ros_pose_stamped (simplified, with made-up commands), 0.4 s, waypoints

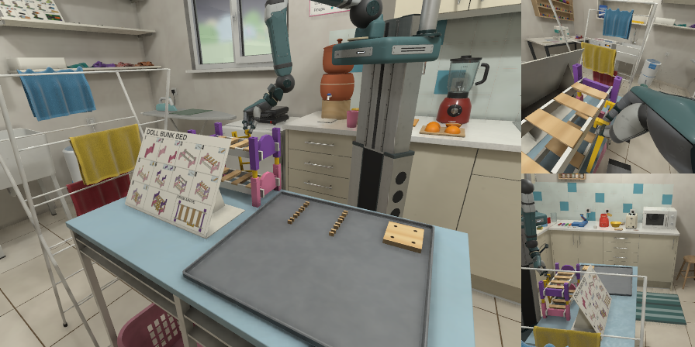R 519 -84 225, 39 36 -85, 63 -78 -4, 0, tips 16 38 125, 16 57 126, 6 44 68. Base. Camera 850 930 462, -32 -87 -37, -93 36 -4
pose: {position: {x: 0.5191, y: -0.0838, z: 0.2251}, orientation: {x: -0.908, y: -0.317, z: -0.252, w: 0.109}}
gripper: {position: 0.0000}
thumb: {thumb_x: 0.0158, thumb_y: 0.0377, thumb_z: 0.1246}
index: {index_x: 0.0159, index_y: 0.0566, index_z: 0.1260}
middle: {middle_x: 0.0061, middle_y: 0.0442, middle_z: 0.0675}
base: {forward: 0.0000, left: 0.0000, turn_left: 0.000}

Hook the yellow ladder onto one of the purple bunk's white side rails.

pose: {position: {x: 0.5349, y: -0.0735, z: 0.2287}, orientation: {x: -0.903, y: -0.316, z: -0.269, w: 0.112}}
gripper: {position: 0.0003}
thumb: {thumb_x: 0.0159, thumb_y: 0.0432, thumb_z: 0.1230}
index: {index_x: 0.0162, index_y: 0.0509, index_z: 0.1241}
middle: {middle_x: 0.0061, middle_y: 0.0443, middle_z: 0.0677}
